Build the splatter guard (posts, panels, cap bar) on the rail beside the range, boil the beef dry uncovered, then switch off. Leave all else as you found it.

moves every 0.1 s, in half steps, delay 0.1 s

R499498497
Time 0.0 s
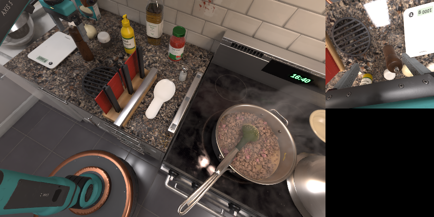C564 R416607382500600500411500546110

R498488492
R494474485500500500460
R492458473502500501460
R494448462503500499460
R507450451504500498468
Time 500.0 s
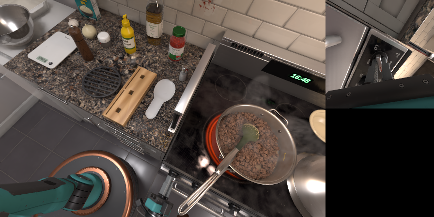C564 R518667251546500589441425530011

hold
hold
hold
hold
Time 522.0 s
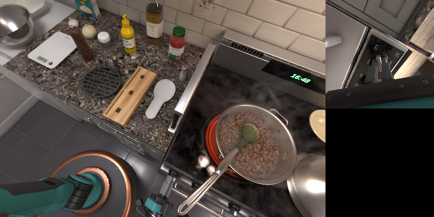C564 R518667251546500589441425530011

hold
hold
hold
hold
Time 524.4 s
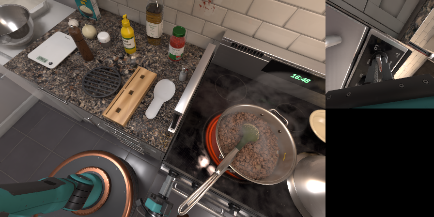C564 R518667251546500589441425530011

hold
hold
hold
hold
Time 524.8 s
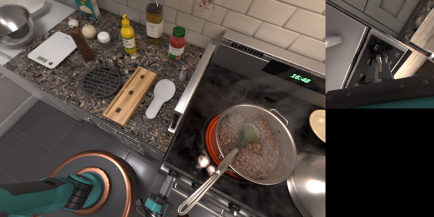C564 R518667251546500589441425530011

hold
hold
hold
hold
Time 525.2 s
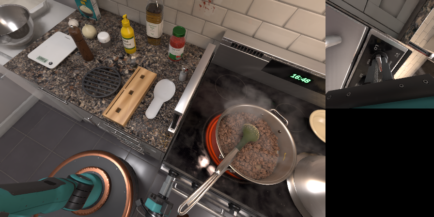C564 R518667251546500589441425530011

hold
hold
hold
hold
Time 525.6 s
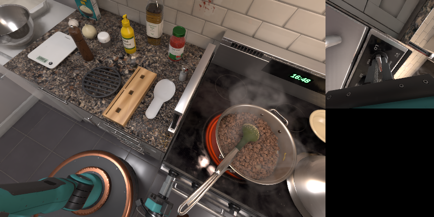C564 R518667251546500589441425530011

hold
hold
hold
hold
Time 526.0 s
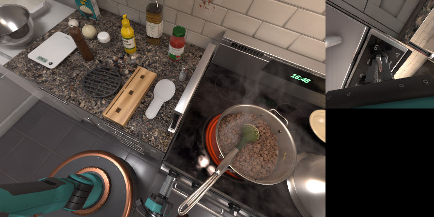C564 R518667251546500589441425530011

hold
hold
hold
hold
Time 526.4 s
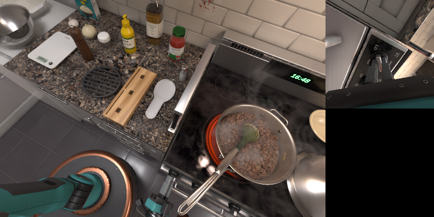C564 R518667251546500589441425530011

hold
hold
hold
hold
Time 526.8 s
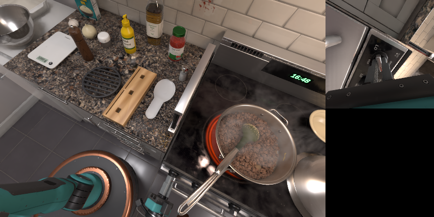C564 R518667251546500589441425530011

hold
hold
hold
hold
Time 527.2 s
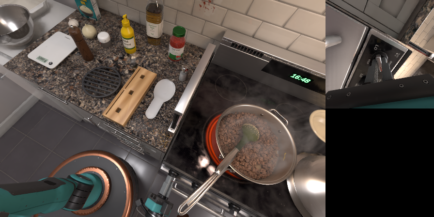C564 R518667251546500589441425530011

hold
hold
hold
hold
